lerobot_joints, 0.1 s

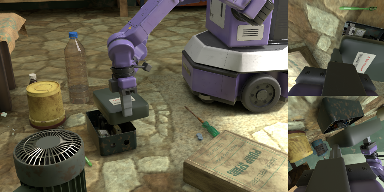R joints 87 -6 57 66 159 -17 -28, 596 229 157, 52 77 -36, -75 62 23, 0. L joints 124 17 -13 72 10 -60 14, 560 460 155, -5 9 -99, 27 -96 -10, 0. Torso joints 11. Camera 619 1444 661, -11 -90 -42, -99 12 -1
{"right_j1.pos": 87.4, "right_j2.pos": -5.8, "right_j3.pos": 57.0, "right_j4.pos": 65.6, "right_j5.pos": 159.1, "right_j6.pos": -17.4, "right_j7.pos": -28.3, "right_grip.pos": 0, "left_j1.pos": 123.6, "left_j2.pos": 17.0, "left_j3.pos": -12.6, "left_j4.pos": 71.9, "left_j5.pos": 9.9, "left_j6.pos": -59.8, "left_j7.pos": 14.4, "left_grip.pos": 0, "t1.pos": 11.1}

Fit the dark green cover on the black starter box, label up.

{"right_j1.pos": 82.1, "right_j2.pos": -10.2, "right_j3.pos": 60.0, "right_j4.pos": 53.2, "right_j5.pos": 152.1, "right_j6.pos": -12.7, "right_j7.pos": -27.9, "right_grip.pos": 0, "left_j1.pos": 116.2, "left_j2.pos": 17.3, "left_j3.pos": -8.8, "left_j4.pos": 59.3, "left_j5.pos": 13.6, "left_j6.pos": -67.0, "left_j7.pos": 17.0, "left_grip.pos": 0, "t1.pos": 11.2}
